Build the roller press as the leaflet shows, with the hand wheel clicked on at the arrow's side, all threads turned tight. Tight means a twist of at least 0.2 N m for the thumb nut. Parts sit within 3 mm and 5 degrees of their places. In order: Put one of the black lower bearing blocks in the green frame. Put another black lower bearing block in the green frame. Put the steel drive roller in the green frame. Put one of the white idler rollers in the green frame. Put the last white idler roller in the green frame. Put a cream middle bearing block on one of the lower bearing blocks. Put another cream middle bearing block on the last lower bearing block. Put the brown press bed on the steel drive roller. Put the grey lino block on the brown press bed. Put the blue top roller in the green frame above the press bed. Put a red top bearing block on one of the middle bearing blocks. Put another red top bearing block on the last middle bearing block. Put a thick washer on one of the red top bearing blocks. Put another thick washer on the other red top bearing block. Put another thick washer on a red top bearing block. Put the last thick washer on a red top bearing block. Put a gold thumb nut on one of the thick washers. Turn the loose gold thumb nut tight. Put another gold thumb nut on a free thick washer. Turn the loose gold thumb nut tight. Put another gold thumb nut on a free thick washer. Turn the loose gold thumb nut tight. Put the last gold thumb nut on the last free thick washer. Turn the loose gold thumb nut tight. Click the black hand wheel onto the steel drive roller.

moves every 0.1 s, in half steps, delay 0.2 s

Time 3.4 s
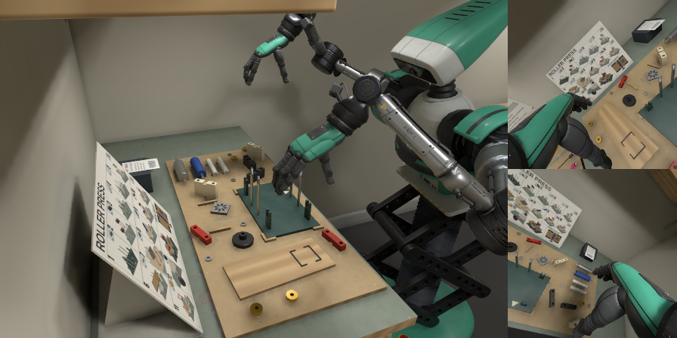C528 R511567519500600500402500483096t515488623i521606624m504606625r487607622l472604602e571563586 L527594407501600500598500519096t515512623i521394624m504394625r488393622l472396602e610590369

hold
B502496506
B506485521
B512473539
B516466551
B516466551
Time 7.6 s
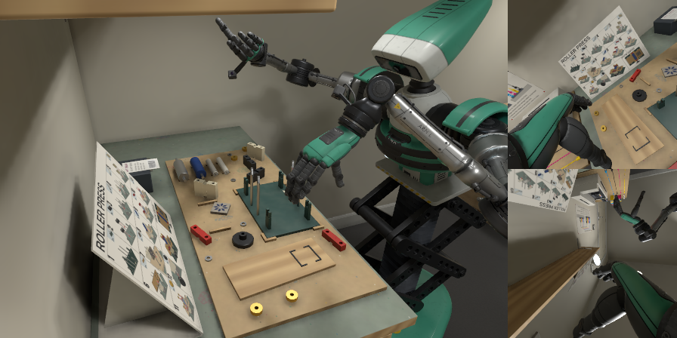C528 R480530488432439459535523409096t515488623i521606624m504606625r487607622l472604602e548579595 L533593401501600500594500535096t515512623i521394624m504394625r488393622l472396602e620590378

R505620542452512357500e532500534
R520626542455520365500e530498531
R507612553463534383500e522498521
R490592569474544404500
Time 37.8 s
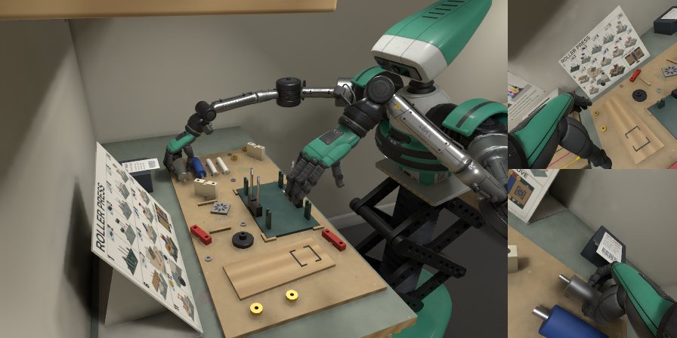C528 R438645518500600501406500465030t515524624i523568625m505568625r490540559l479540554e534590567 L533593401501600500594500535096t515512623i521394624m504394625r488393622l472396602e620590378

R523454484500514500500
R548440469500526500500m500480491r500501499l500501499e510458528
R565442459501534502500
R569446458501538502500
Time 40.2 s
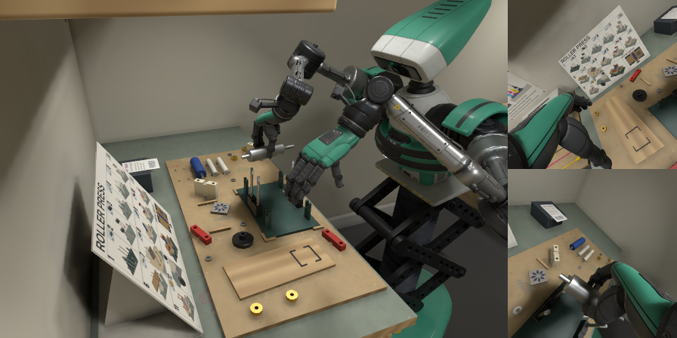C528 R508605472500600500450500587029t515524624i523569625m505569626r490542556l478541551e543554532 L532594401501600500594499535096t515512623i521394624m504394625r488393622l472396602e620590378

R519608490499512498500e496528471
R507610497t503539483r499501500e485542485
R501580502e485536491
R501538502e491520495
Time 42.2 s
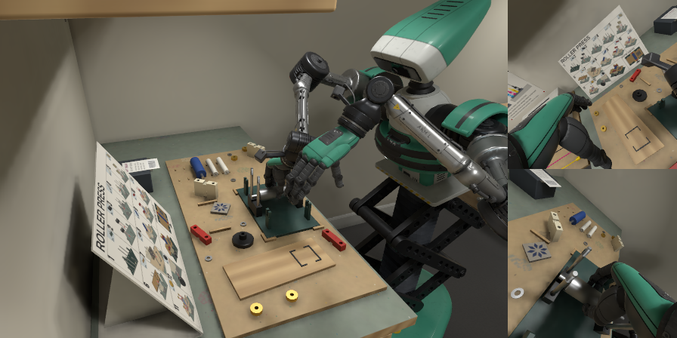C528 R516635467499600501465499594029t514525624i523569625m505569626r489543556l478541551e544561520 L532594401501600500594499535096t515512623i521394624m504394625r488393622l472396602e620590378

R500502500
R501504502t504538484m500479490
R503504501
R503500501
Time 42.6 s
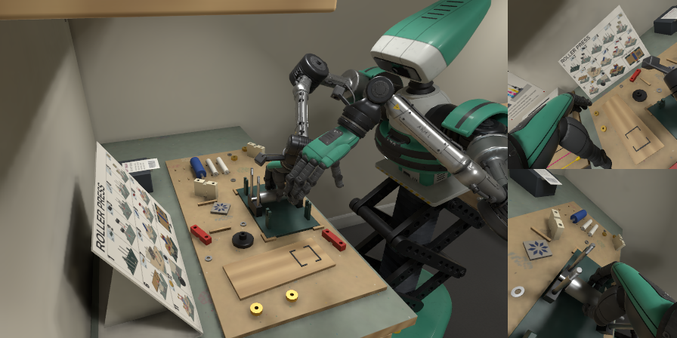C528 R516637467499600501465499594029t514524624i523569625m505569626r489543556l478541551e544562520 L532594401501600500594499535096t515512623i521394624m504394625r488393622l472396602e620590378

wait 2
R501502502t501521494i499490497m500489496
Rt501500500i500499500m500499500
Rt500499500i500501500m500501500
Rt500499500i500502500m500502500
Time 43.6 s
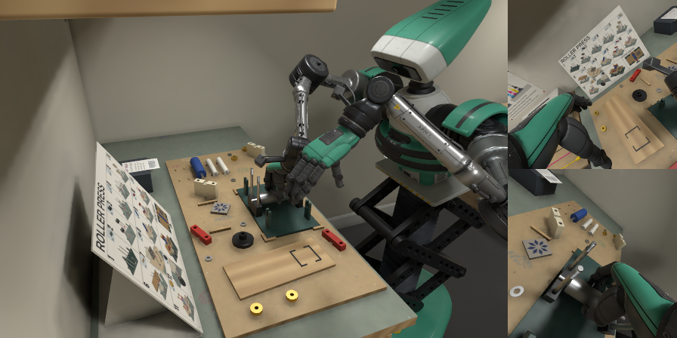C528 R516638467499600500465499594034t514521624i524571625m506571626r489543556l478541551e544563520 L533594401501600500594499535096t515512623i521394624m504394625r488393622l472396602e620590378

Ri500503500m500503500r500498507l500499504
Rt501500500r500500504
Rl500500502
Rr500500502
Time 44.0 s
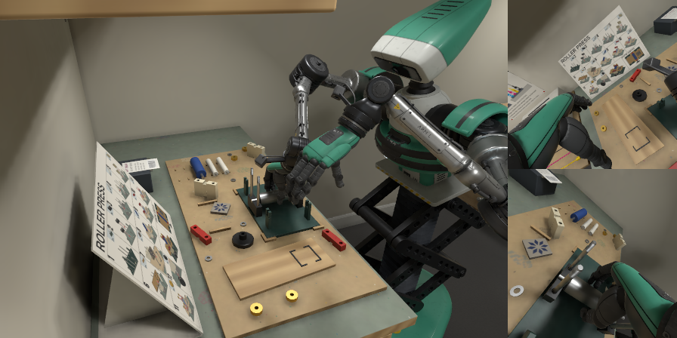C528 R516638467499600501465499594046t514516624i524577625m506577626r490542560l478540555e544563520 L533594401501600500594499535096t515512623i521394624m504394625r488393622l472396602e620590378

Rt500501500l501500502
Rr500500502
R500490500r500500502l501500502
R500472500e507482501
R496446506501496502500t500505500i500495500m500494500r500499502l500499502e509466511
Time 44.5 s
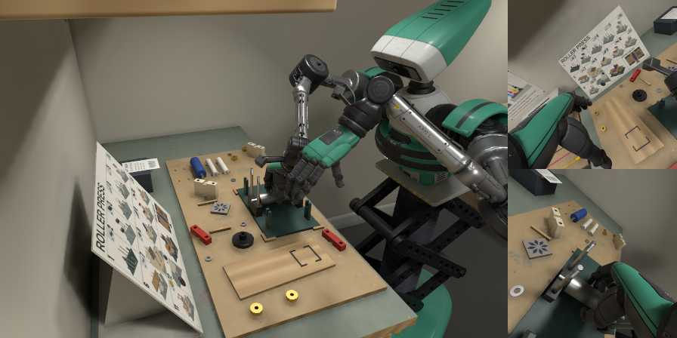C528 R516638467499600501465499594045t515517624i524577625m506577626r490541564l478540558e544563520 L533594401501600500594499535096t515512623i521394624m504394625r488393622l472396602e620590378

R491420515501488502500e508454525
R474432541502472504500t500505500i500495500m500494500e500450556
R450476578503448507500t500504500i500495500m500495500e490456593
R433514603504432509500t500504500e484468622
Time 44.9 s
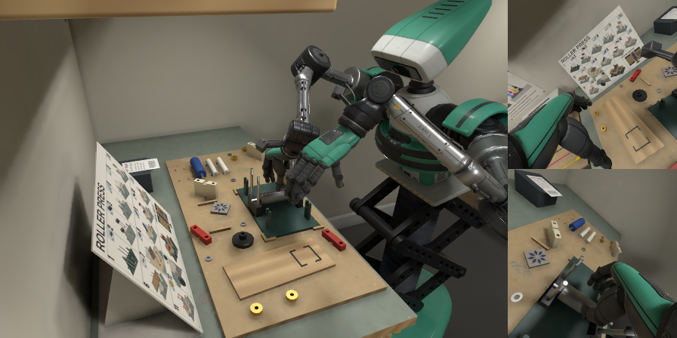C528 R515626469498600501460499592036t515521624i524572626m506572626r490540566l478539560e545557522 L533593401501600500594499535096t515512623i521394624m504394625r488393622l472396602e620590378

R428526611507426510500t500504499m500497498r500500499
R430524610507424510500t501515496i499492498m500492497r500500497l501501498e488512655
R434526611507424510500t500501500i500499500m500501500r501500500l501500500e489556679
R431526610505424511500i500501500m500502501r500500501e505588691
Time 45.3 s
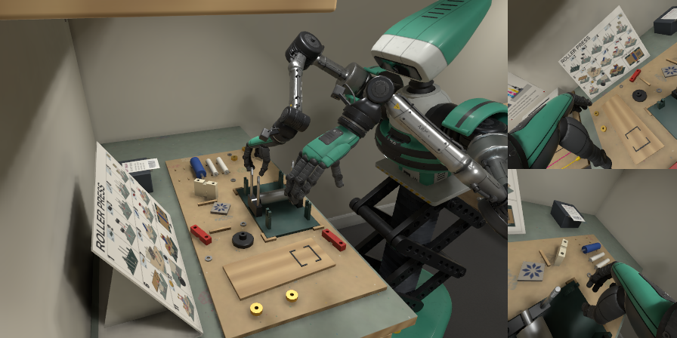C528 R501628489491600502422492563027t515526624i524568625m506567625r490540566l478539560e542550545 L532593402501600500594499535096t515512623i521394624m504394625r488393622l472396602e620590378

R430526610505424511500e533604690
R428526611505424511500e561606674
R428526616504426514500 Le500498500
R436524601504434514500e577570604
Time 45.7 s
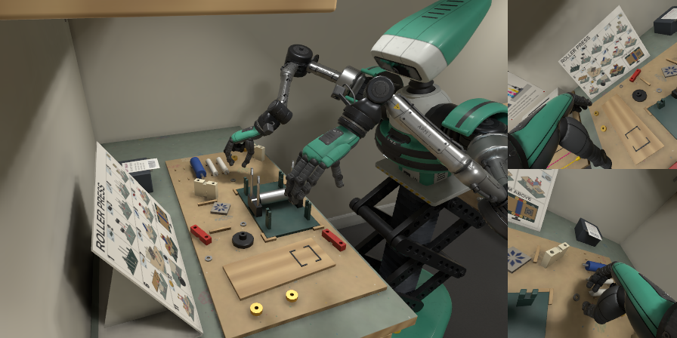C528 R486634512485599499402485513026t515527624i523568625m506567625r490540566l479539560e543565583 L533593402501600500594499535096t515512623i521394624m504394625r488393622l472396602e620590378

R450512578502450510500e558550564
R469514550502470506500
R482500523500486504500
hold
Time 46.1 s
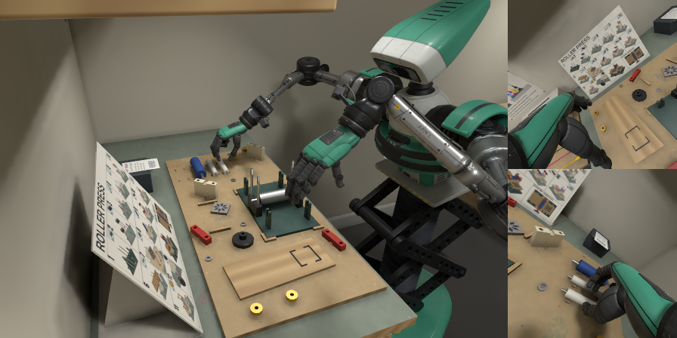C528 R474638530480598494407479471027t515526624i523568625m506568625r490540566l479539560e557579605 L533594402501600500594499535096t515512623i521394624m504394625r488393622l472396602e620591378

hold
hold
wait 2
R502502499
hold
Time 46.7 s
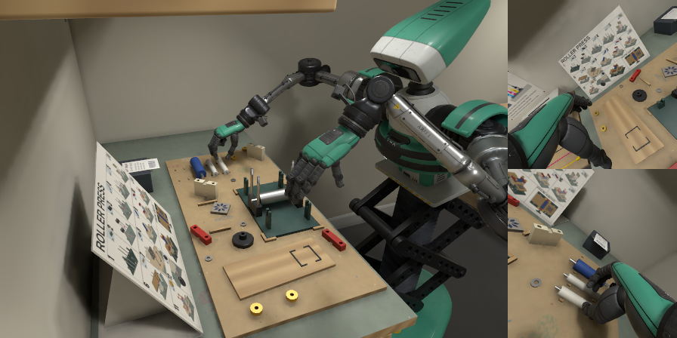C528 R473638532479597494408478468027t515526624i523568625m506568625r490540566l479539560e559581607 L533594402501600500594500535096t515512623i521394624m504394625r488393622l472396602e620590378

hold
hold
R500514500
R502528499
R502534499499500498500
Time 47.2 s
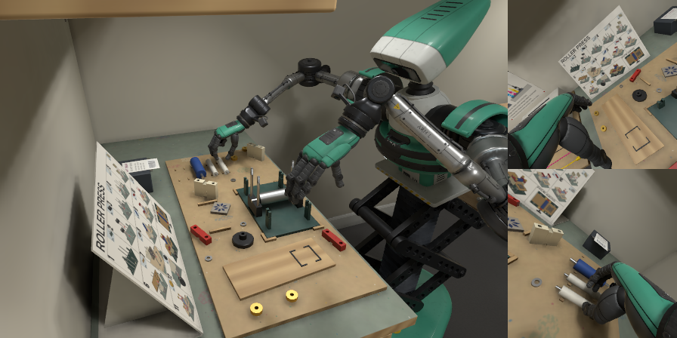C528 R473639531479597494408478468027t515526624i523568625m506568625r490540566l479539560e559581607 L533594401501600500594499535096t515512623i521394624m504394625r488393622l472396602e620590378

R500528500
R500520500
R500510500t500502500i500498500m500498500
R500504500t500504500r500500499
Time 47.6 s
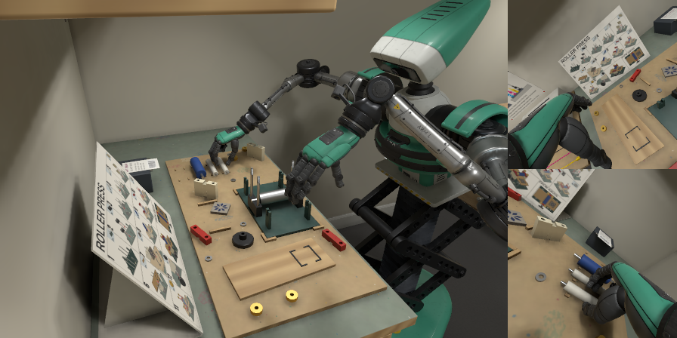C528 R473645531479598493408478468027t515526624i523568625m506568625r490540566l479539560e558582607 L533594401501600500594499535096t515512623i521394624m504394625r488393622l472396602e620590378

R501506502t501510498i500496499m500496499r500500497l500500498
Rt501512497i500495499m500495498l501500497
Rt501516495i499493498m500493497r500500497
Rt501513496r500500497l501501497
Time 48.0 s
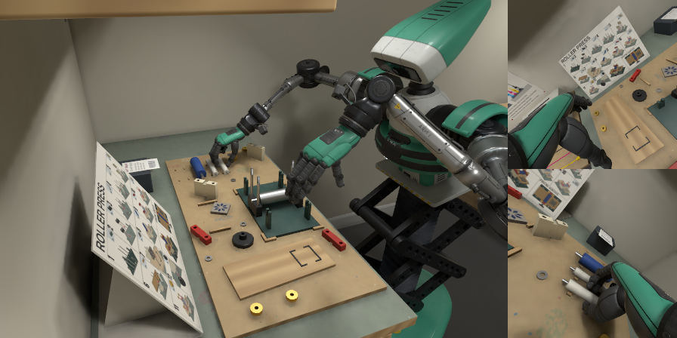C528 R473646531479598493408478468023t515528624i523566625m506565625r490540565l479539559e558582607 L533593402500600500594500535096t515512623i521394624m504394625r488393622l472396602e620590378

Rr500500497
Rr500500497l500500498
Rt501513496i500495499m500495499r500500497l500500498
Rl500500498
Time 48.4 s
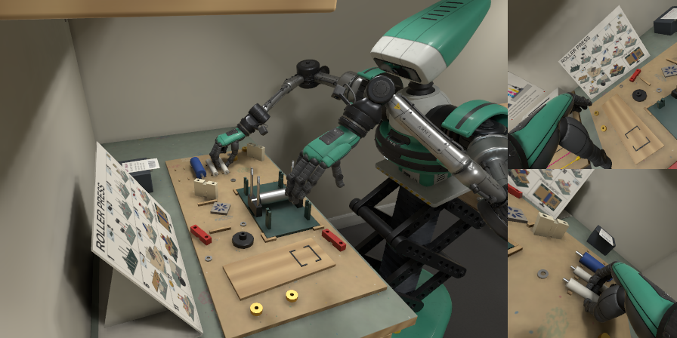C528 R473646531479598493408478468015t515533623i523563624m506563624r490540561l479540556e558582607 L533593401501600500594500535096t515512623i521394624m504394625r488393622l472396602e620590378

Rr500501497l500501498
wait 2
R497488499m499495498r500501499l500501499
R499470498
R504438494500506500500t501514496i499494498m499493498r500501499l500501499
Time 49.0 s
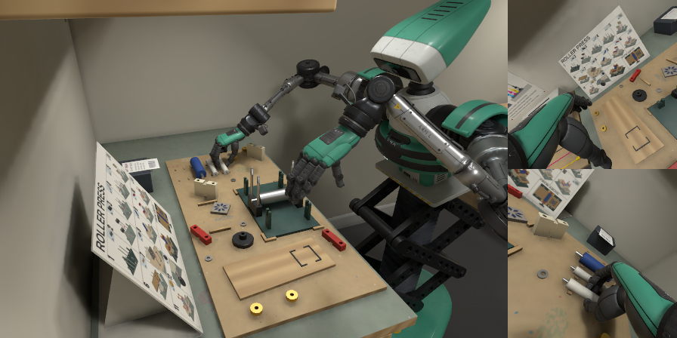C528 R473646531479598493408478468015t515533623i524563625m507563624r490541557l479540552e558582607 L533593401500600500594500535096t515512623i521394624m504394625r488393622l472396602e620590378

R512416486499514498500
R525432467498532496500
R538466451497548493500i499493498m500493497r499501499e460466456
R544488440496558491500e443460437
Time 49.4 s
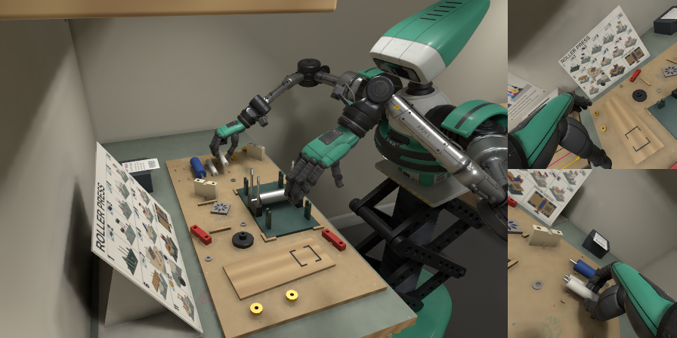C528 R474636530479598494406478472015t515533623i524563625m506563625r490542557l478542551e558581607 L533593402501600500594499535096t515512623i521394624m504394625r488393622l472396602e620590378

R546490439496560491500
R548496440498560490500
R546490439499560492500
R546490439498560490500
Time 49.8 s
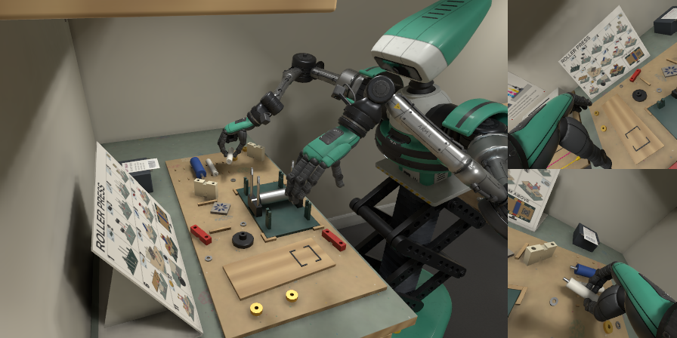C528 R483631519483599498402483510015t515533623i524563625m506563625r490542556l478542551e549574596 L533594401501600500594499535096t515512623i521394624m504394625r488393622l472396602e620590378

R548492440496560491500e457476394
R548492440496560491500
R547492441496560491500e474482394
R547494441498560490500e486468391
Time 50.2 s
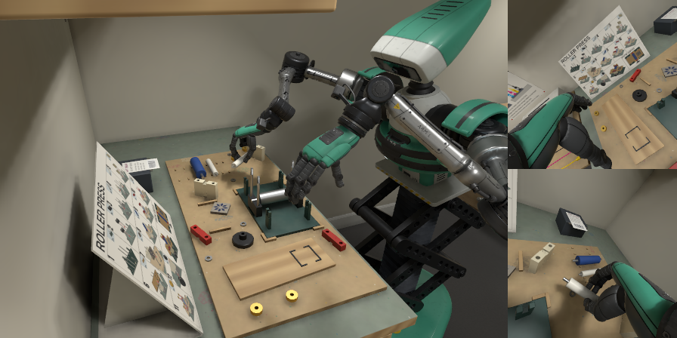C528 R492629507489599501414490550015t515533623i524563625m506563625r489542556l478542551e539569576 L533593401501600500594500535096t515512623i521394624m504394625r488393622l472396602e620590378

R547492441498560490500e499454392 Le504498498
R547490443496560491500e511454398
R545494446496556491500e517460408
R528504464498536494500e514476435
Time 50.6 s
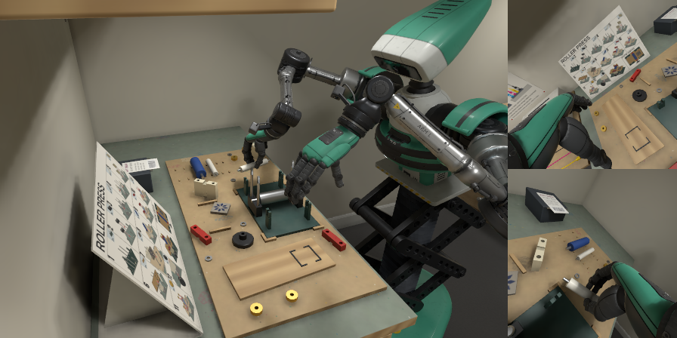C528 R502627495495600502442496581015t515533623i524563625m506563625r489542556l478542551e536562555 L533593401501600500594500535096t515512623i521394624m504394625r488393622l472396602e620589378

R513514484499516498500e507490466
R504516498499506498500e502500488
hold
hold
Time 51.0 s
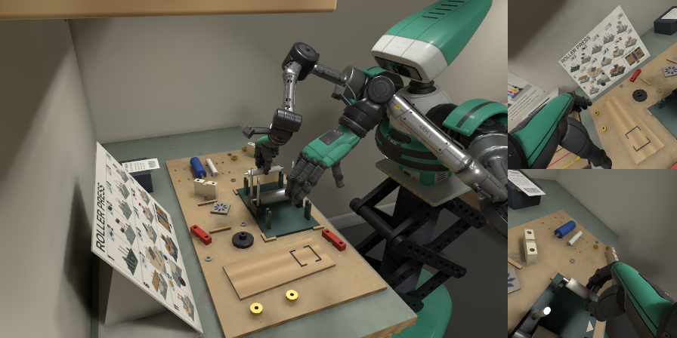C528 R509628487499600501466499594015t515533623i524563625m506563625r489542556l478542551e539557541 L533594401501600500594499535096t515512623i521394624m504394625r488393622l472396602e620589378

hold
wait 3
R501498502
hold
hold
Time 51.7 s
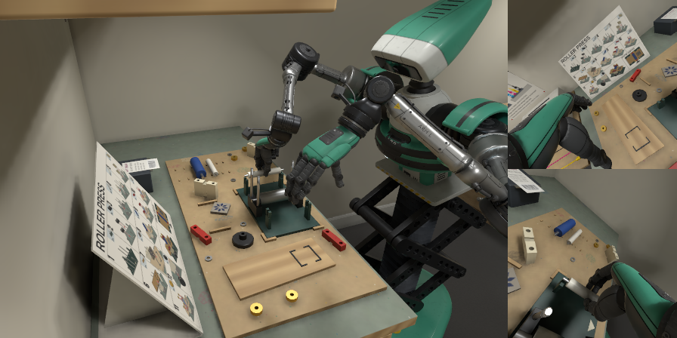C528 R509629487500600500467500594015t515533623i524563625m506563625r489542556l478542551e539557541 L533594401501600500594499535096t515512623i521394624m504394625r488393622l472396602e620589378

hold
R500500500501498502500
R500502500499496503500
R501506502499496503500
R501508502
R500510500
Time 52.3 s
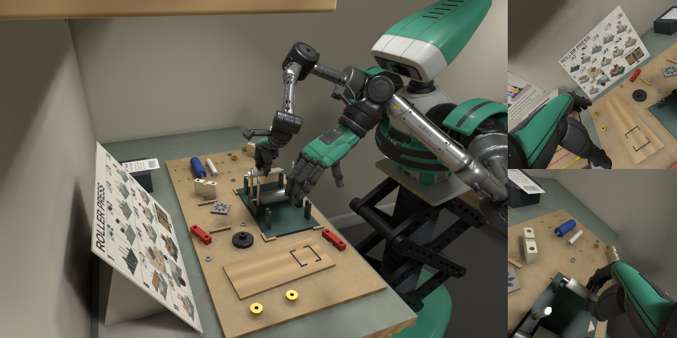C528 R509629487499600500465500594015t515533623i524563625m506563625r489542556l478542551e539557541 L533594401501600500594499535096t515512623i521394624m504394625r488393622l472396602e620589378

R500508500
R500508500
R502510499
R502510499
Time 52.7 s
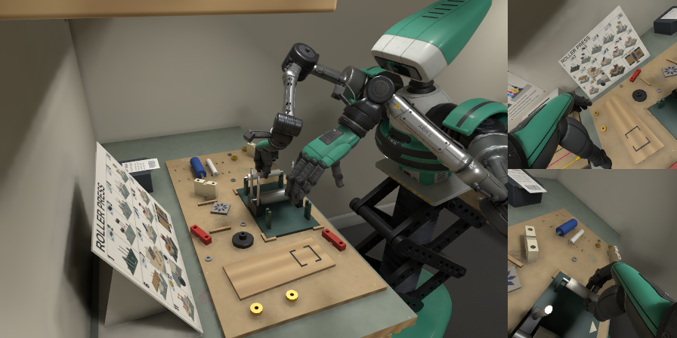C528 R509631488498600500465499594015t516533623i524563625m506563625r489542556l478542551e539558541 L533594401501600500594499535096t515512623i521394624m504394625r488393622l472396602e620589378

R501510502
R501508502
R500508500
R500508500
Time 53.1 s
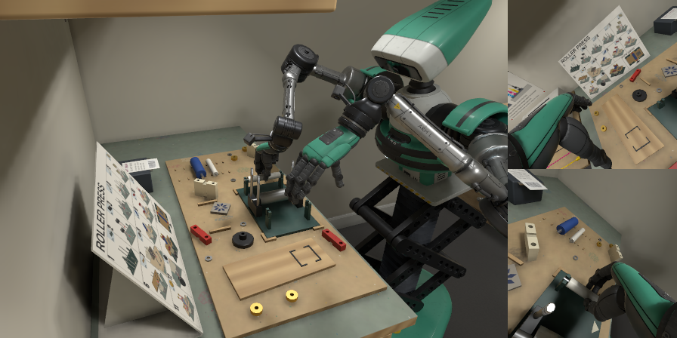C528 R509633488498600500465499594015t516533623i524563625m506563625r489542556l478542551e538559541 L533594401501600500594499535096t515512623i521394624m504394625r488393622l472396602e620589378

R500510500
R500508500
R500498500
hold
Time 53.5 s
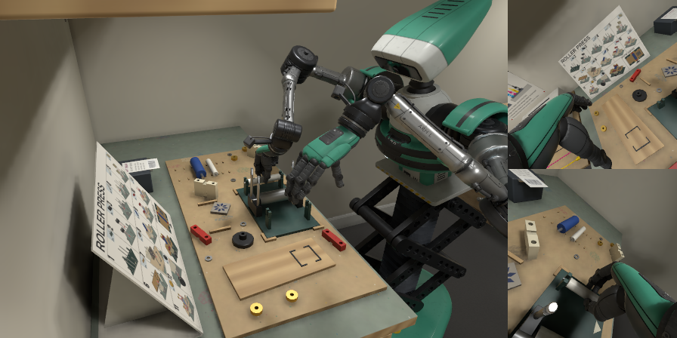C528 R509635488498600500465499594015t516533623i524563625m506563625r489542556l478542551e538560540 L533594401501600500594500535096t515512623i521394624m504394625r488393622l472396602e620589378

hold
hold
hold
hold
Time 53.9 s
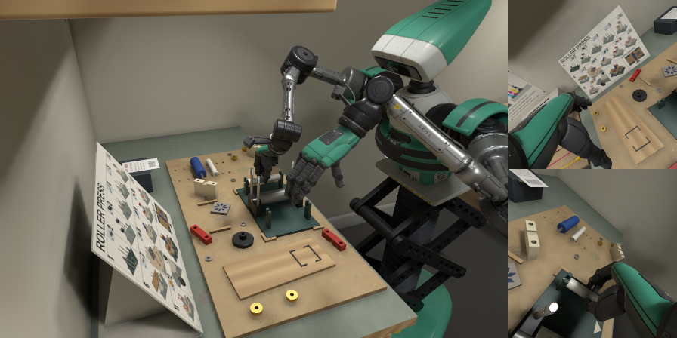C528 R509635488498600500465499594015t516533623i524563625m506563624r489542556l478542551e538560541 L533594401501600500594499535096t515512623i521394624m504394625r488393622l472396602e620589378

Rt501512497i499494499m500494498
Rt500505498i500498499m500498499
Rt500499500i500501500m500501500
Rm500501500
Rt500498500i500502500m500502500
Rt500498500i500502500m500502500
Rt500497500i500503500m500503500
Rt500497500i500501500m500502500r500500501l500500501
Rt500497500i500501500m500502500r500500503l501498503
R501486502t500497500i500501500r500499504l500499503
R499470503501498502500r500498507l501498505
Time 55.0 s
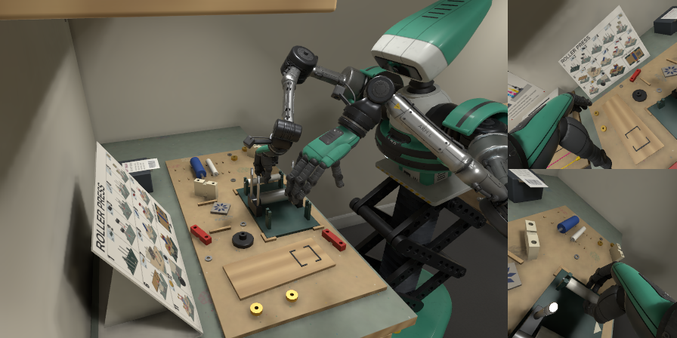C528 R509635488498600500465499594023t515529624i524567625m506567625r490542556l478542551e538560541 L533594401501600500594499535096t515512623i521394624m504394625r488393622l472396602e620589378

R482462519502480504500t500499501l500500503
R459468537502458506500r500500504l500500503
R441482556505440507500r500500502l500500502
R432496564507432510500r500500502e511484591
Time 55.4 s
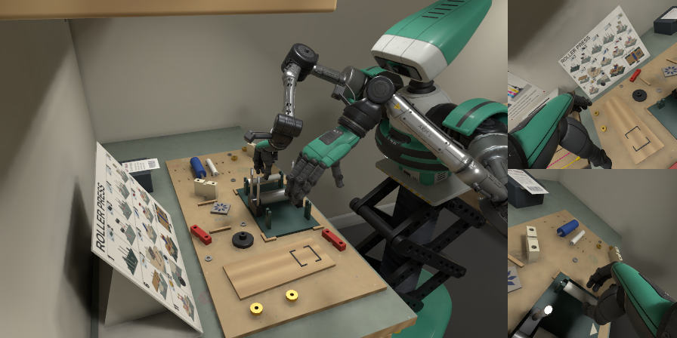C528 R507631489497600500460498592027t515526624i524567625m506568625r490540563l478540556e539557543 L533594401501600500594499535096t515512623i521394624m504394625r488393622l472396602e620589378

R429506567507428510500e512500604
R428508565505426511500l501500501e512524615
R428508565505426511500e516550630
R429508567505426511500e525568631
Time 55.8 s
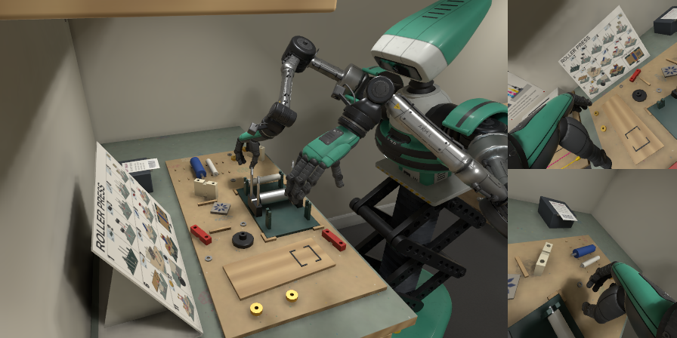C528 R493629501491600502423492564027t515526625i524568625m506568625r490540565l478540558e540555561 L533594401501600500594499535096t515512623i521394624m504394625r488393622l472396602e620589378

R429508569505428511500e539564622
R427510568505428513500l500499501e543566606
R426510566505428511500
R429516567505428511500
